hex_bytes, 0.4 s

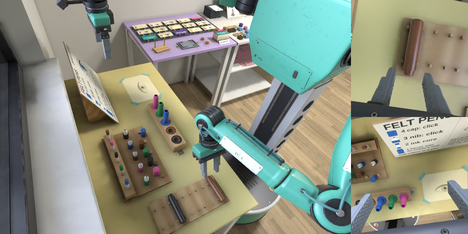R -219 389 687, 0 100 0, -46 0 89, 110. L 176 669 384, 16 94 -30, -89 0 -46, 40. Base. Camera 733, 6 72 69, 100 -8 0

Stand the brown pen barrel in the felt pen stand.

7FF7FB7FE8008008000009238069B58058067FEA36800800800
